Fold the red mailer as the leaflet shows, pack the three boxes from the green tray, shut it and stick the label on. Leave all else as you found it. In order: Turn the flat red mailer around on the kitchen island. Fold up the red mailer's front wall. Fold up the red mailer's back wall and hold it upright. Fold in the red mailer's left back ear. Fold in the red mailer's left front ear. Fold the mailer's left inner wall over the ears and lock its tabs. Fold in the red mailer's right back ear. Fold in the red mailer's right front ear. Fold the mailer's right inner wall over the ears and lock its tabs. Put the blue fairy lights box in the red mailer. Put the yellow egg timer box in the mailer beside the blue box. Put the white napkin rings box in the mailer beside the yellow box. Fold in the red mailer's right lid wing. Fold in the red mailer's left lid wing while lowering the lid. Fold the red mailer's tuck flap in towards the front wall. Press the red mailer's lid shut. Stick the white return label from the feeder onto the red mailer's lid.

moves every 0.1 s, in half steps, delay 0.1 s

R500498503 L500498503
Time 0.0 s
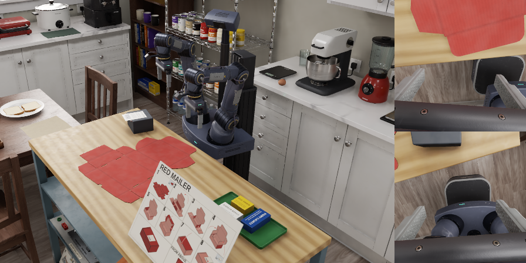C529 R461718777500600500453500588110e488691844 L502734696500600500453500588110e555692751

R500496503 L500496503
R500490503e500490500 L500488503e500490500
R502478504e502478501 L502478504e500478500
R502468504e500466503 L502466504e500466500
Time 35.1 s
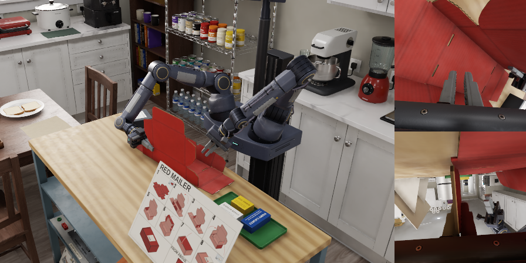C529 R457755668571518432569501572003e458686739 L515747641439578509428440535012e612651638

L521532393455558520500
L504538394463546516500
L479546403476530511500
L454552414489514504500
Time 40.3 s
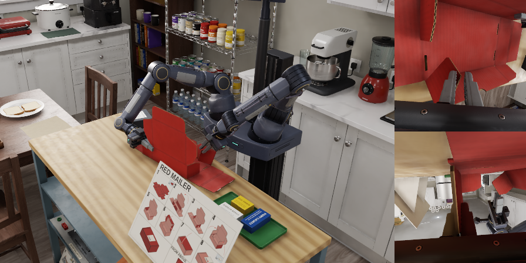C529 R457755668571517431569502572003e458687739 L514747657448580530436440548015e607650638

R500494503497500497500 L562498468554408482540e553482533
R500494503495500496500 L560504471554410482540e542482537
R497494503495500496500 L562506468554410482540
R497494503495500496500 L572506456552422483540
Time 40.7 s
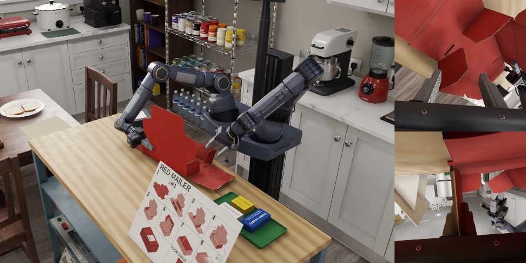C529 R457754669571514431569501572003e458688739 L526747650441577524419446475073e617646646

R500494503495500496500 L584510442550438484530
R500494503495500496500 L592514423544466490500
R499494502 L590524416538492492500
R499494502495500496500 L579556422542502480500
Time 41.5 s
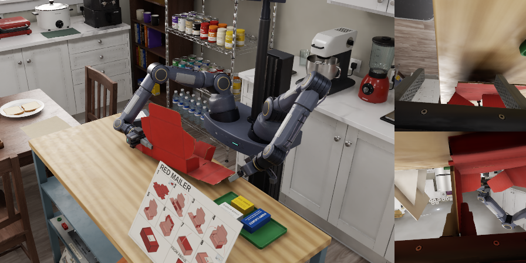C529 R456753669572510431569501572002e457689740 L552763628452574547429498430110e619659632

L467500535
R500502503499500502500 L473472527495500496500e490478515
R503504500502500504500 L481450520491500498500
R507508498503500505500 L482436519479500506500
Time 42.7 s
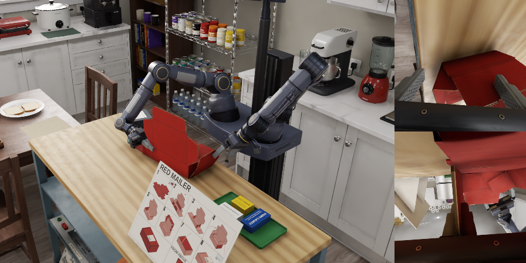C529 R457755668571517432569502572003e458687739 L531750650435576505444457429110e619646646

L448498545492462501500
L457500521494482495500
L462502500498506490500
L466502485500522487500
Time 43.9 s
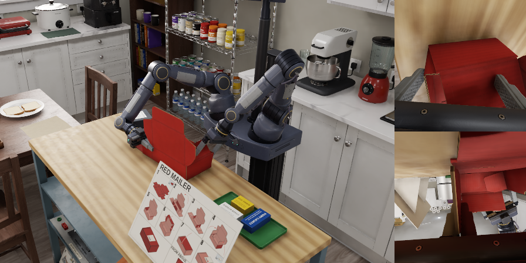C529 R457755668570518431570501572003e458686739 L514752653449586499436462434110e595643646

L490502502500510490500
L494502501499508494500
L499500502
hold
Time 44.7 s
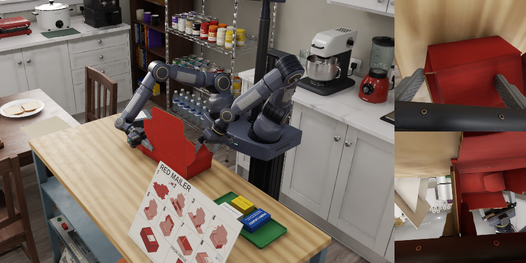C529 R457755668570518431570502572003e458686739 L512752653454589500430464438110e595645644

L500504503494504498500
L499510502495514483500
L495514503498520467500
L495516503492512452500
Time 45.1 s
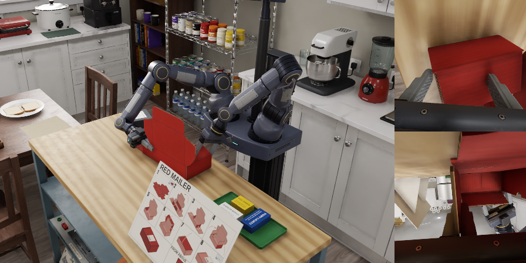C529 R457755668570518431570502572003e458686739 L512753654464593501422470445084e591648641

L497512503484502443500
L503498500496512435500
L510486498518530434500
L514490486520556454500
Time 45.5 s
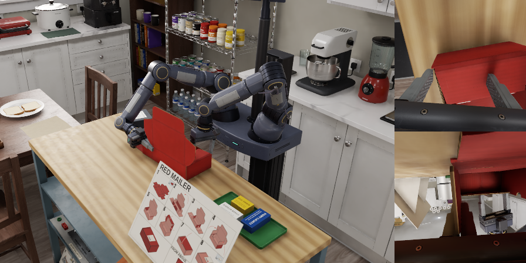C529 R457755668570518431570502572003e458686739 L512752653504600500411504454084e576654638

L515498476511578478500
L508506471504588498500
L503512468504590511500
L498514467505588522500
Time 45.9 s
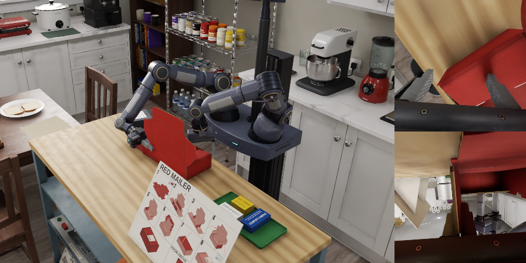C529 R457755668570518431570502572003e458686739 L513752648510599499401510510083e576659633

L497516466510586529500
L491520470516580534500
L489520473521572535500
L492514481515546525500
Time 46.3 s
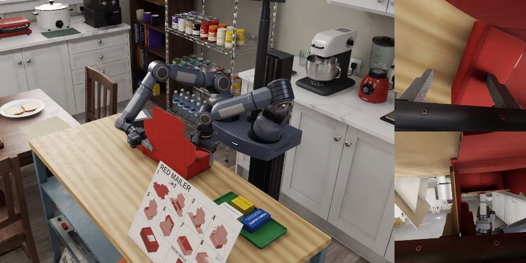C529 R457755668570518431570502572003e458686739 L511755642489599511423484562084e589666624

hold
hold
hold
hold
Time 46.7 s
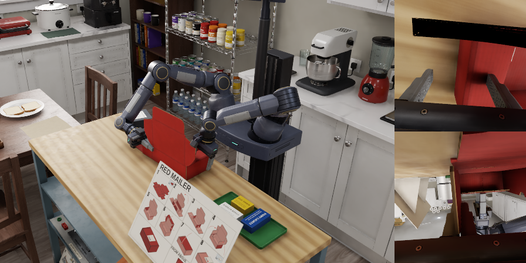C529 R457755668570518431570502572003e458686739 L510756641485598515429479567084e591668622

L485498506495502509464
L470496512492506516500
L476496511491504514500
L491500505494500508500
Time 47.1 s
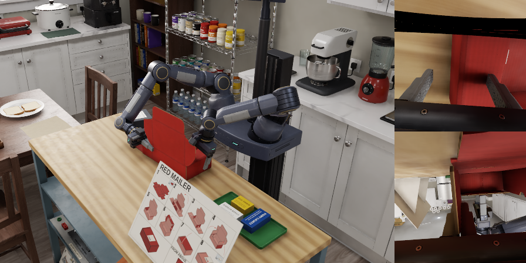C529 R457755668570518431570502572003e458686739 L506755643478597512433476570079e590668623

L496506502485500516500e502476517
L496512502470500524500
L496518507456496519500
L495522512448490509500e429456548
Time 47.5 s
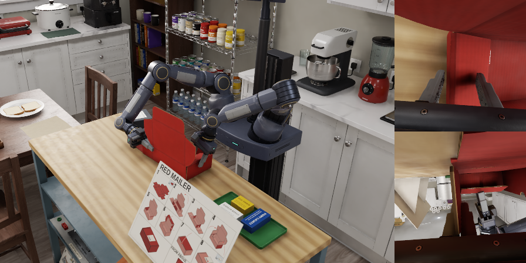C529 R457755668570518431569502572003e458686739 L505757644465594493435481574048e588660629

L497524510447486508500e414478538
L499522507451488512500
L500514503470492509500
hold
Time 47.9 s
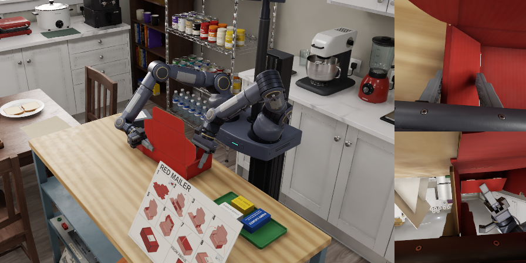C529 R457755668571518431569502572003e458686739 L504761645461584462430500571049e573658635

hold
L502500501500500500500
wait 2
L508506494499500502490
L513514487497500503490
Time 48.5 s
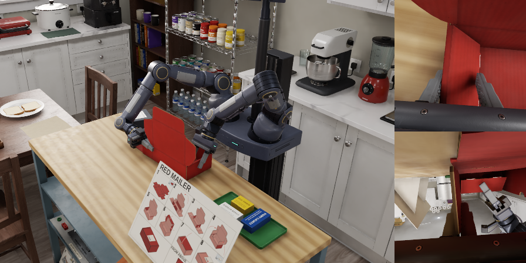C529 R457755668571518431569502572003e458686739 L504762645461584462430500571049e573658635

L517518483496500502460
L514516483496500502461
L509508489
L505502494
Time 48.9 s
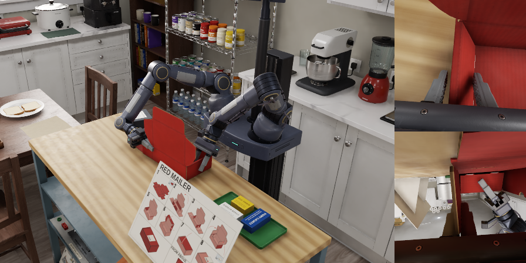C529 R457755668570518431570502572003e458686739 L506765642459582460430500571028e574660633

L504498495
L503498497
hold
L497500500
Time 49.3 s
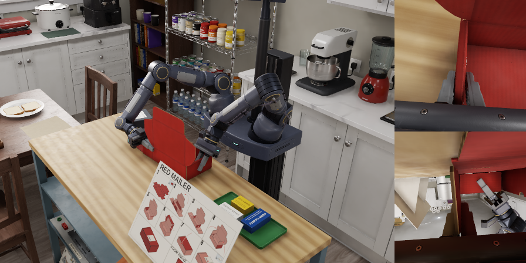C529 R457755668570518431570502572003e458686739 L507764641459582460430499571012e575660633

L496508502
L496518502
L497526503500500500497
L497528503500500500504
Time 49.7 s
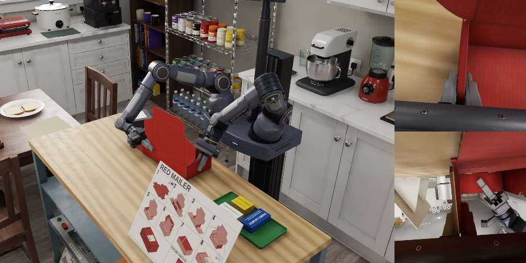C529 R457755668570518431570502572003e458686739 L507765641460582459430501571010e573661632

L497522503
L499518502502500501490
hold
L499514502499500502504
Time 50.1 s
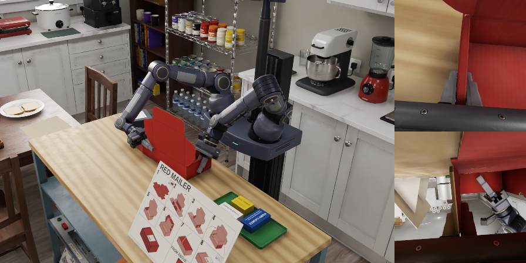C529 R457755668570518431570502572003e458686739 L507767641460583460430500571009e573662632

hold
hold
hold
hold
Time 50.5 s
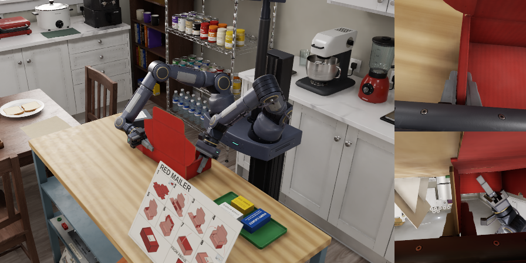C529 R457755668570518431570502572003e458686739 L507767641460583460430501571009e573662632

hold
hold
L497518500499500502507
L497522500
L497522500
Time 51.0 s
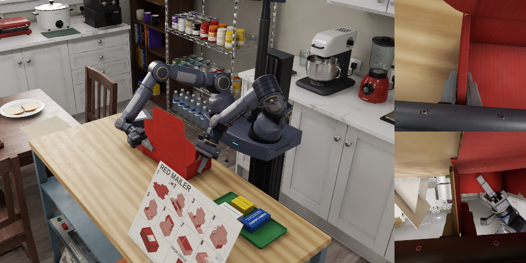C529 R457755668570518431570502572003e458686739 L507767641461583461430501571010e573662632

L497524500
hold
hold
L496522499495500506500
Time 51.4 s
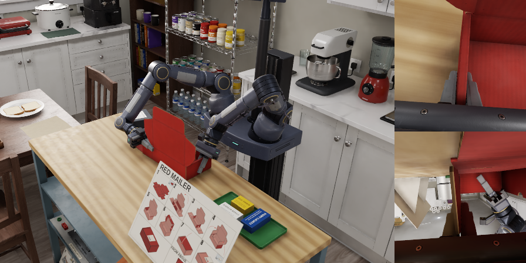C529 R457755668570518431570502572003e458687739 L507768642462584461430500571010e572662632

hold
hold
R500502503500498500510 L496516499495500506490
R499502504500498500509 L496512499
R496500507 L497506497
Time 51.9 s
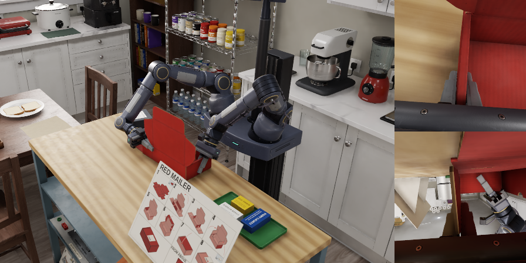C529 R457755668571518432569502572003e458687739 L507768642461584461430500571010e573662632

R489498514 L497500497
R464488538 L500500497
R438480560499498502500e487510525 L501500496
R423480569495492516500 L509502495495498503500
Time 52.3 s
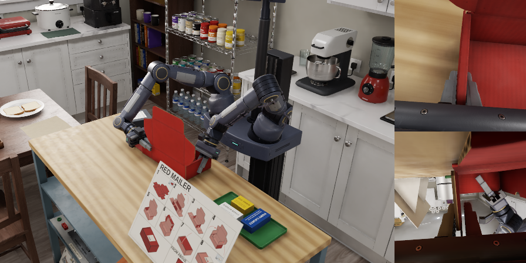C529 R451754673571518432569502572012e457688742 L507767641460583461430500571009e573661632

R433486554489482532500 L515502491496496502500
R456498526477472559500 L522504489496496502500
R480510499468462580500 L524504486496496502500
R492514481462458593500 L528504484496494502500e512506489
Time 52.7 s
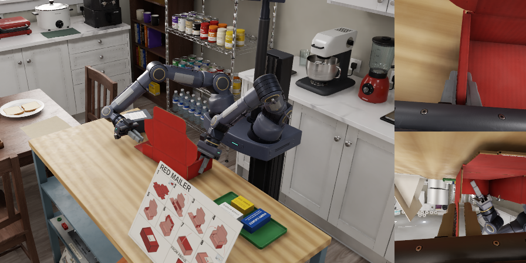C529 R439753682572533439553529579012e456687743 L509767640461583459428500569009e575660632

R493516476460456596500 L528504484496492502500e513506487
R500518472460456594500 L525504485496494502500
R504518470460456594500 L524504486497494500500
R508518468458458592500 L523504488
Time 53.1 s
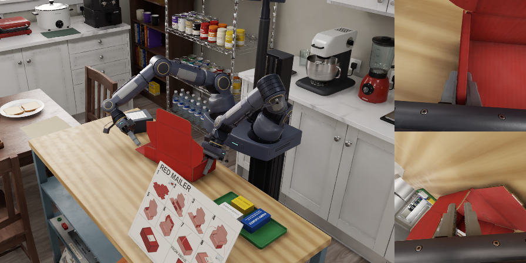C529 R438757677557562446493569572012e463675741 L514767637463583457424500565009e578660631

R507518472458460589500e530442514 L519502490496496502500
R503520477457460591500 L515502491
R505520478459462588500
R529518464474478557500 L505504497
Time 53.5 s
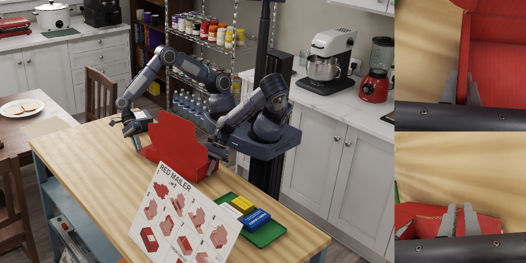C529 R439761671529573438431561540012e467665747 L517767636465583456422500563009e580659631

R558516452
R574510476
R573504515
R576500534
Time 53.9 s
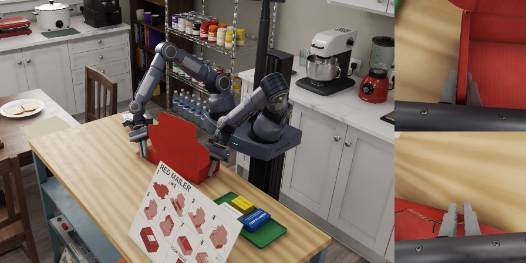C529 R449764666520572434419551531010e468662749 L519767635467583456420501560009e580659631

R577502532
R580502516
R579500495e510490500 L497502503496502505500
R571500470 L500502500
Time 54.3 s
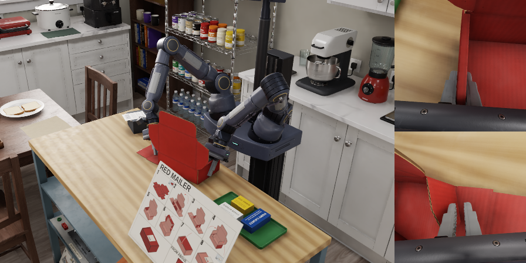C529 R465764670520572434420551531011e470659753 L518767636465583457423501564009e580659631

R559500450500498500500
R538498435
R519498430
R505498453
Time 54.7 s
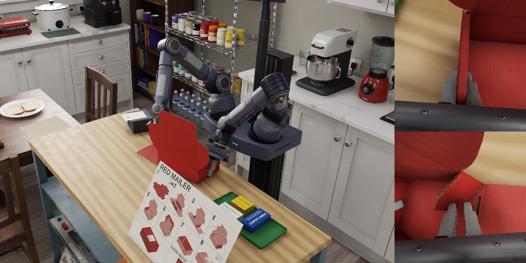C529 R475764659521572434419551530011e472660744 L518767635465583456422500563009e580659631

R501498477
hold
R499490502
R504450514
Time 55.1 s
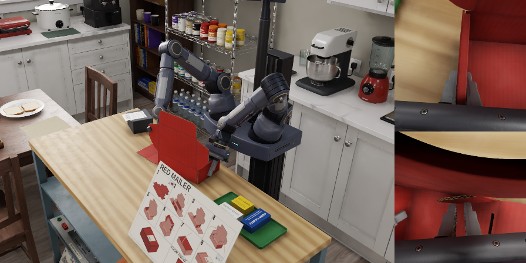C529 R475764654521572434419551530012e473660742 L518767635465583456422500563009e580659631

R511410527501500498500
R516410562508500494500
R517438596519500487500
R515468621524500481500
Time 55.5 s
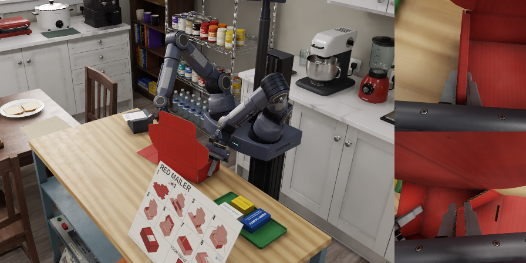C529 R477749663522574436421552533012e485646750 L518767635465583456422500563009e580659631

R514480631526500477500
R516490635528500479500e533470545
R519498632526498480500
R521520620517498486500
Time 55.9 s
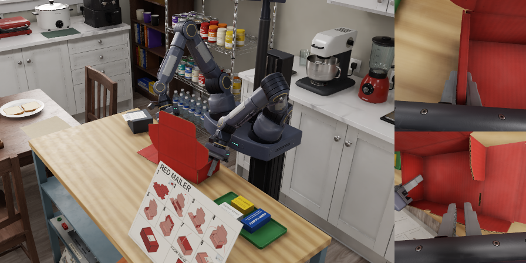C529 R480745689533580450429556542012e492639761 L518767635465583456422500563009e580659631

R517548602508500494500
R508582553
R494600501
R475576461
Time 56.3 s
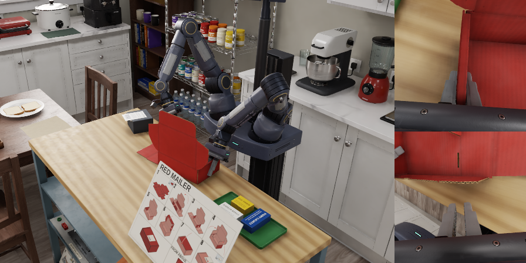C529 R483757705537581454432557545012e484644760 L518767636465583456422500563009e580659631

R465534445
R468504438
R477496430
R494494428500500500500
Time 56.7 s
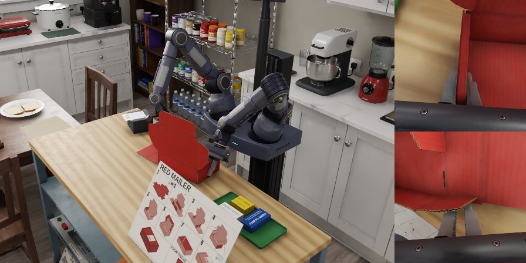C529 R476764693537581455432557545011e479650750 L518767635465583456422500562009e580659631

R515496427e512510450
R538496438
R555498452
R567498472
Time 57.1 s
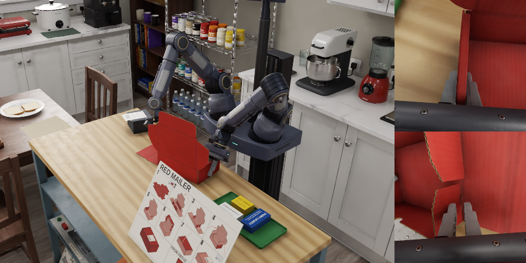C529 R480764679538581455431557545011e482651742 L518767635466583456422500562009e580659631

R571502489
R547500500
R519500502
hold
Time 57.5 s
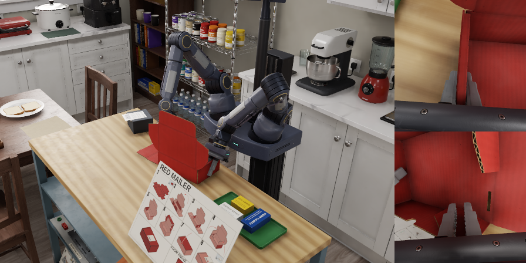C529 R491764677537581455432557545011e484650742 L518767636465583456423500563009e580659631

hold
hold
R490448497500500500536 L500504500499500504500
R473402496 L500504500501500508500
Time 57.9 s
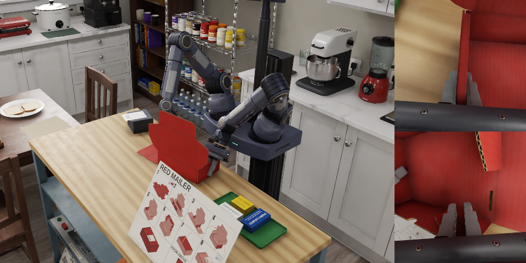C529 R490761676538581455432557545011e486648743 L518767636464583457423500564009e581659631

R440402507505500504500 L501502498501498508500
R403436524509500505500 L501502498501498508500
R380468533513502506500 L500504500501500508500
R375486540513502506500 L500504500502500510500
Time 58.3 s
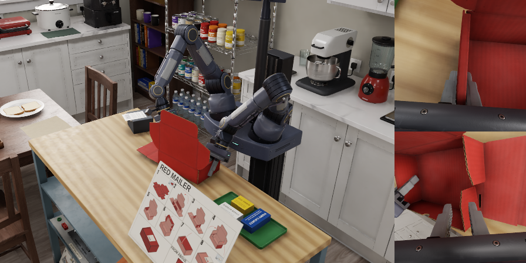C529 R472746680535584459430553549040e490643748 L518767635461583459422495563009e583659630

R379498551511502506500e469522487 L500504500502500510500
R384508560509502505500 L500502500502500510500
R391516571 L500502500501500508500
R395530577 L500504500502500510500
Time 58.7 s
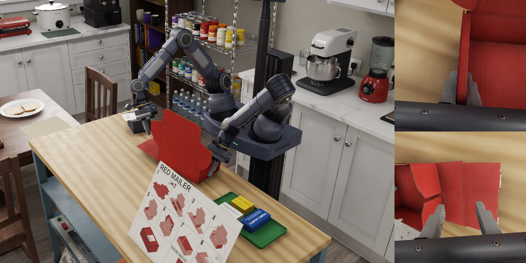C529 R448747692532588464429547553048e482649747 L518767635458583463423489563009e586659629

R416560568 L500504500502500510500
R442584548 L500504500501500508500
R483578517 L500504500499500507500
R514554493
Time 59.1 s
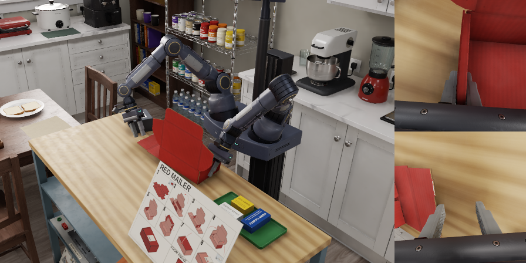C529 R436761702532588464429548553048e471659747 L518767635455582465423484562009e589660629

R533520475
R537496471
R530474476 L500504500493500499500
R524460483 L497504500491500495500
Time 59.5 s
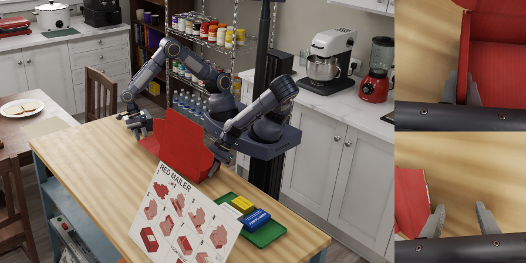C529 R441762697531588464429547553046e473657745 L518767635455582465423485562009e588660629

R523452485e530474498 L497504500488500493500
R529450480500498500500e534472497 L496502502486500491500
R537450474 L496502502485500490500
R545450467498498499500 L496502502486500491500
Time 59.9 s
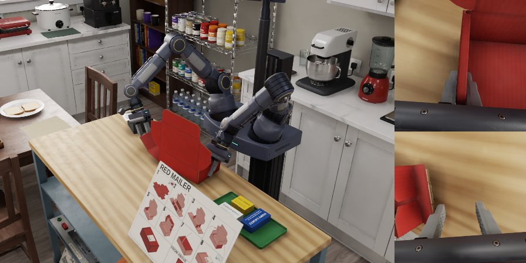C529 R447753693532588464429547552047e480651746 L518767635462583459422496563009e582659631

R553458458490498490500 L497504500491500495500
R562468450482498478500 L497504500493500499500
R565482449481498476500
R563494451486498483500
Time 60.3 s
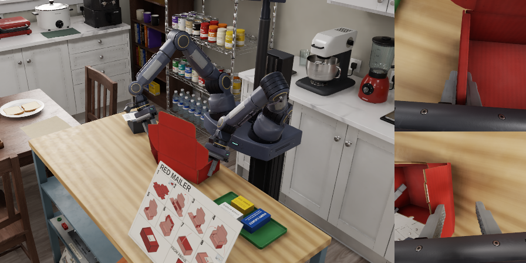C529 R458746683542580457434559547047e481650747 L518767635466583457422500563009e580659632

R563506451493498489500
R560514456
R546522466503500503500
R533526475507502511500
